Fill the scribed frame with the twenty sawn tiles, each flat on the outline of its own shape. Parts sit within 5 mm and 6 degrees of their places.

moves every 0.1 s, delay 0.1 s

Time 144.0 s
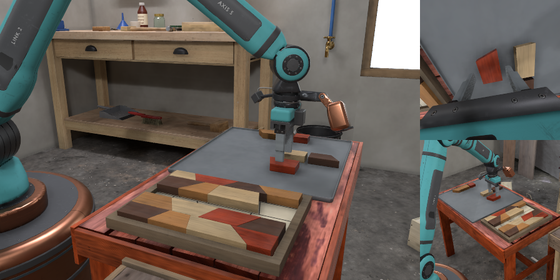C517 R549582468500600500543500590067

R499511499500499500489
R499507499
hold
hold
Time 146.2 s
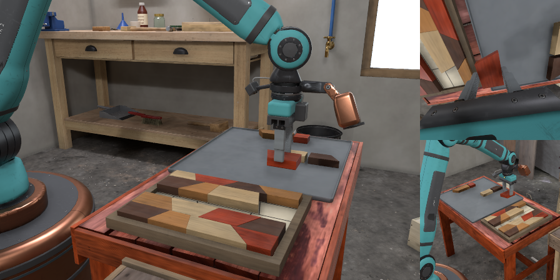C517 R541571436500600500543500590050

R480501426
R484508440
R488515456
R493517475
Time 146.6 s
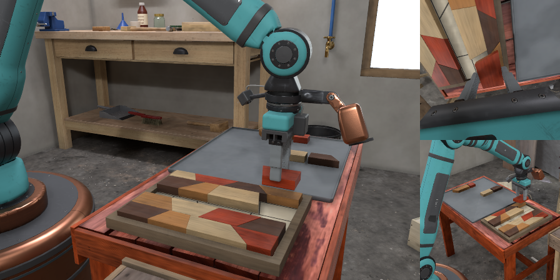C517 R536572413500600500543500590050

R496516488
hold
hold
R500500500
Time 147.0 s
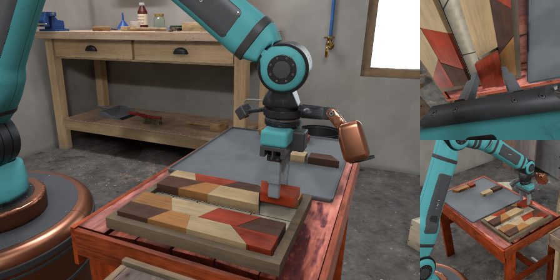C517 R535577408500600500543500590050

hold
hold
R499502501
R499505501
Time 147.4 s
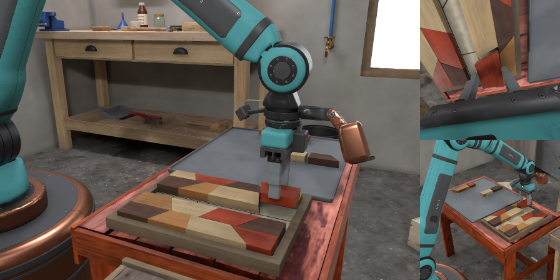C517 R535578408500600500543500590050

R499507501
R499507500
R499506501
R498506502
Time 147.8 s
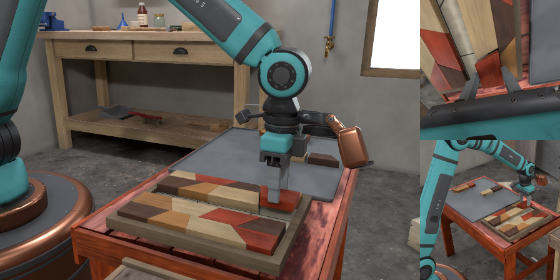C517 R535580408500600500543500590050

R498506502
R498505502
R499505501
R500504501
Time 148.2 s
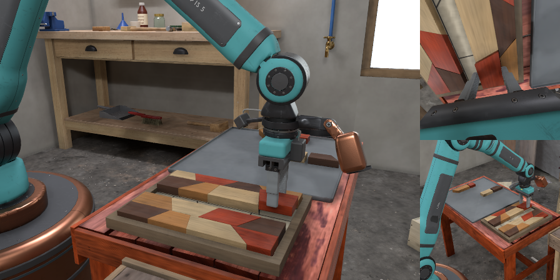C517 R534582409500600500543500590050

R500503501
hold
hold
hold
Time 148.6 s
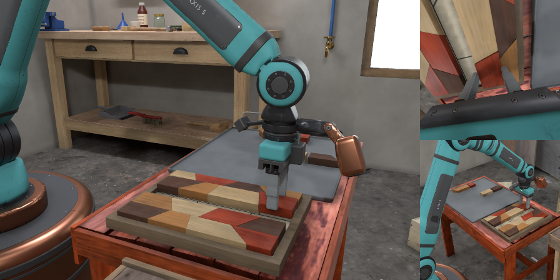C517 R534584409500600500543500590050

R500499500500500499510
R500499500500500499508
hold
hold
R499497501
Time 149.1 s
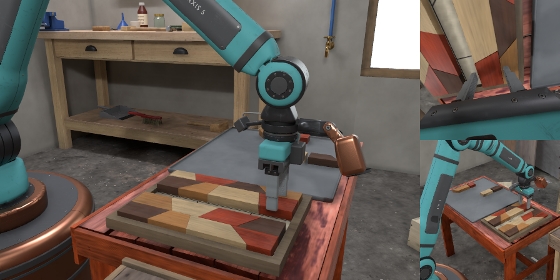C517 R534584409500600500543500590058

R499492500
R500486502500500501497
R503480509
R507478521
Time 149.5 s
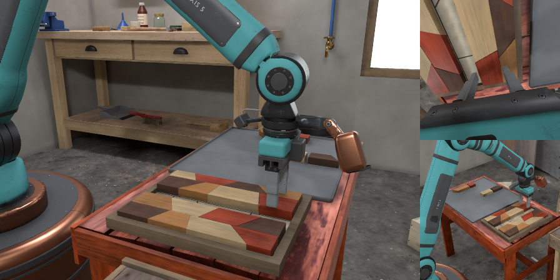C517 R534581409500600500543500590055

R513479540
R519482557
R524486572
R528489580
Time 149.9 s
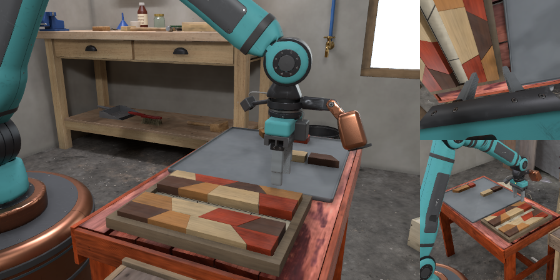C517 R539575422500600500543501590055

R529491583
R529493585
R529495585
R530496585501500499500
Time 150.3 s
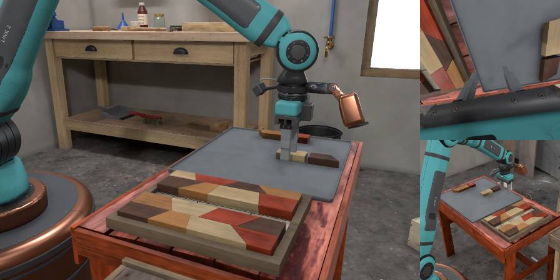C517 R548573449499600499543501590055

R530498584
R529498584
R529499584
R529500585
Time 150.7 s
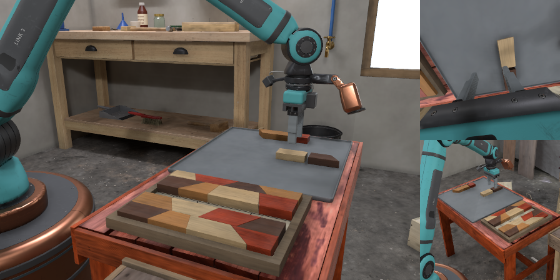C517 R557572477500600499543501590055

R529501585
R529503584
R528505581
R526509575
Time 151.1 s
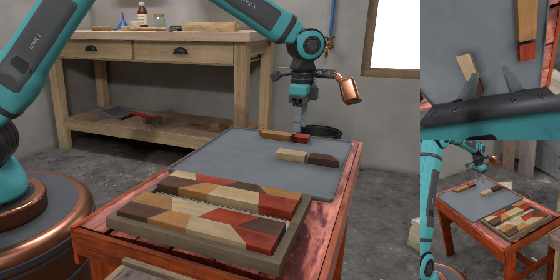C517 R567573504500600499543501590055

R521513561
R515516545
R508516526
R503514512
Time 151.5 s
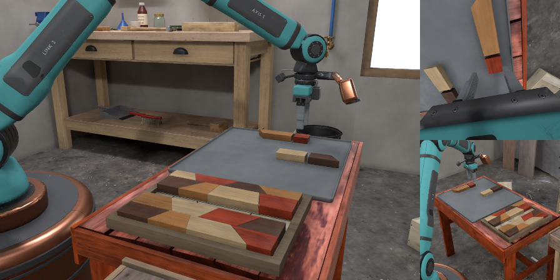C517 R573578524500600500543500590055

R501508503
R500503500
hold
hold
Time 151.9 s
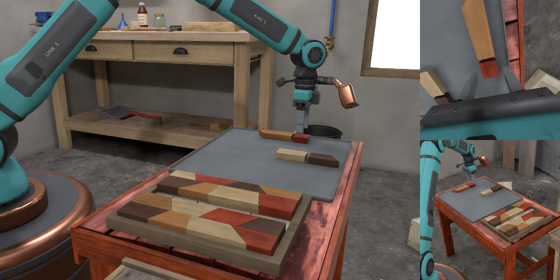C517 R574581526500600500543500590055

hold
hold
R499498499
R499498498
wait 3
R499498500
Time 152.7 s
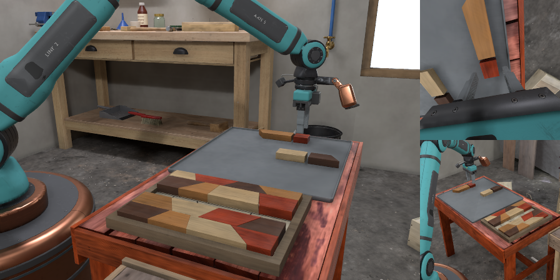C517 R574581525500600500543500590055

hold
R499499500
R499505500
R499511499
R499513499
R499511499500500500489
R499506500
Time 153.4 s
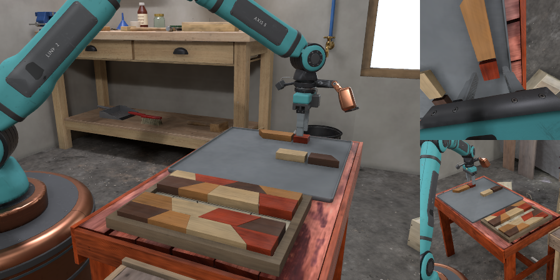C517 R574584525500600500543500590055

R499503500
hold
R499499499500500500484
hold
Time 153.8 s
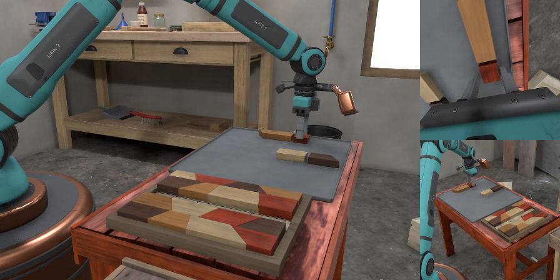C517 R574586525500600500543500590044

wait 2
R499498500
R499493500
R499487500
R499480500
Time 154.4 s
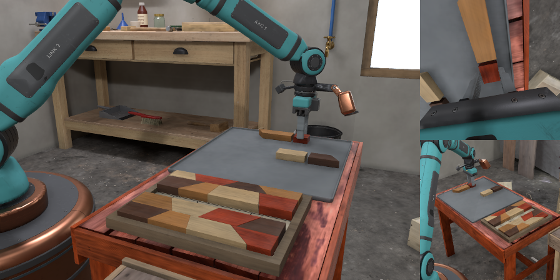C517 R574586525500600500543500590038

R498476499
R493476493
R485478485
R472481472
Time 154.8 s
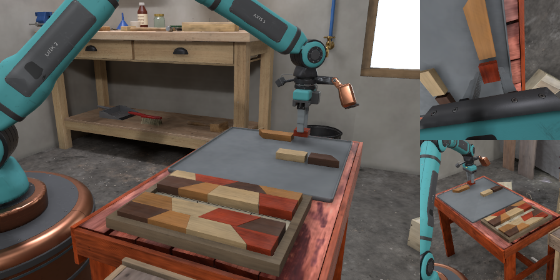C517 R573580525500600500543500590038

R460484460
R449485450
R443487444
R441490441
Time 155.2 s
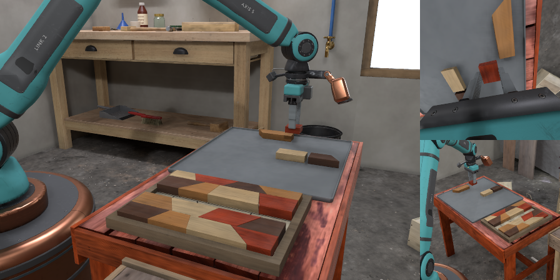C517 R563575514500600500543500590038

R440492440
R440493440
R440494440
R440494441
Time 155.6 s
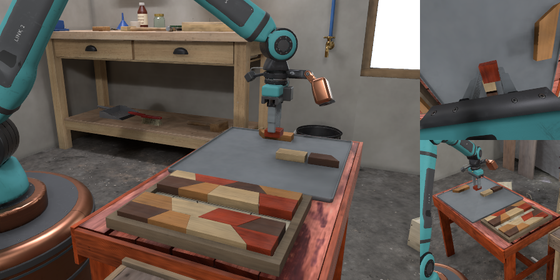C517 R544572495500600501543499590038

R440495441
R440496441
R440496440
R441497440
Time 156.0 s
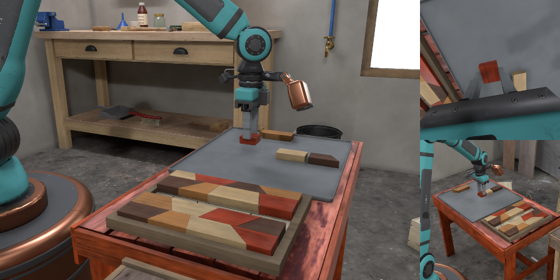C517 R525571475500600501543499590038

R440497440
R440498441
R440499441
R440500441
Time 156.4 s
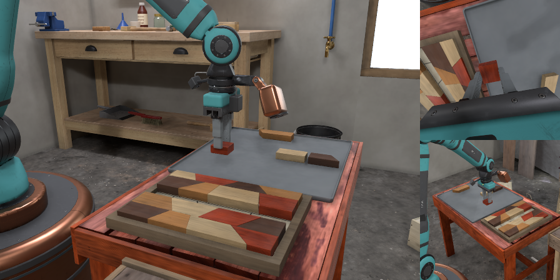C517 R507571456500600501543499590038

R441501440
R443504442
R447506446
R457509457
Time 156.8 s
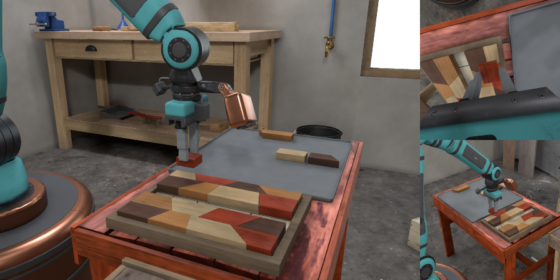C517 R488571436500600501543499590038

R468511468
R482512481
R491512491
R497509497
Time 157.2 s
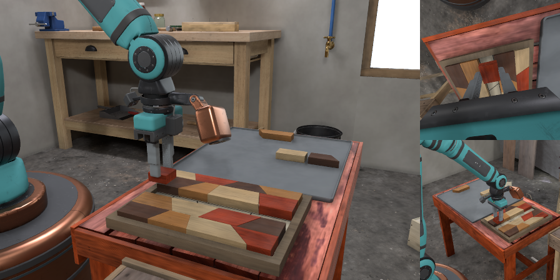C517 R476575424500600500543500590038

hold
hold
hold
hold
